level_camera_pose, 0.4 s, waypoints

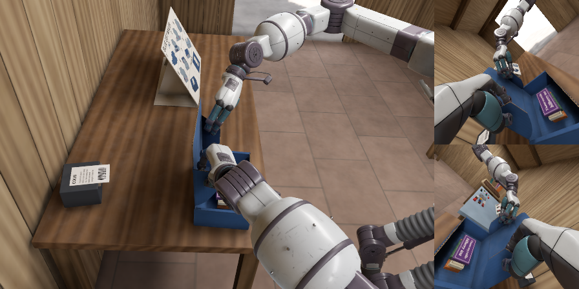R 40 691 838, -35 91 -23, -26 -33 -91, 5, tips 20 45 151, 24 71 154, 6 70 152. L 22 693 632, -31 91 28, 12 33 -94, 6, tips 23 -46 152, 37 -71 153, 6 -73 153. Base. Camera 1673, 5 67 74, 100 -7 0
R510673460465591477474467409005t500500500i500500500m500500500 L505673408469591528512533406006t500500500i500500500m500500500 B500500500

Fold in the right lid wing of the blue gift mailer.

R511672461466591477481469407023t501488502i504509501m500510502 L506673407469591528505531405024t498513501i496491501m500492501
